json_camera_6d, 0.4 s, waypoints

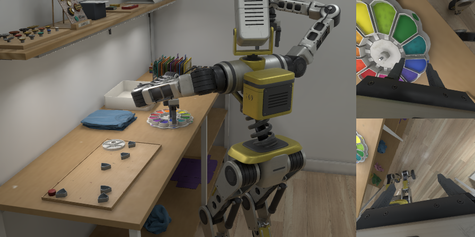R 434 -355 2098, 2 93 36, 88 -19 43, 110. L -26 3 2127, 3 93 36, 19 35 -92, 55. Base. Camera 1588, -2 -93 -36
{"right": {"position": [0.434, -0.355, 2.098], "rotation": [-0.467, -0.309, 0.828, 0.884, -0.186, 0.429], "gripper": 0.110}, "left": {"position": [-0.026, 0.003, 2.127], "rotation": [0.981, -0.095, 0.167, 0.190, 0.350, -0.917], "gripper": 0.055}, "base": [0.000, 0.000, 0.000]}

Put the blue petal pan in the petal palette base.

{"right": {"position": [0.434, -0.355, 2.098], "rotation": [-0.467, -0.309, 0.828, 0.884, -0.186, 0.429], "gripper": 0.110}, "left": {"position": [-0.026, 0.012, 2.130], "rotation": [0.981, -0.095, 0.167, 0.190, 0.350, -0.917], "gripper": 0.050}, "base": [0.000, 0.000, 0.000]}
